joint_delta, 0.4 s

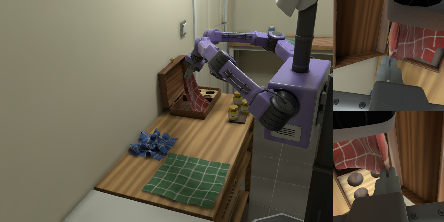R joints 107 50 84 88 -66 -84 -37, 646 -244 1030, 46 13 -88, 87 14 48, 3. L joints 118 -16 61 48 -47 -75 -1, 629 -138 1029, 49 -10 -87, -87 -15 -47, 3. Torso joints 689. Base. Camera -167 1277 1642, 50 -74 -45, -85 -53 -7

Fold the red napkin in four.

R571509502509626361551497 L553509547506597403524501 B500500500
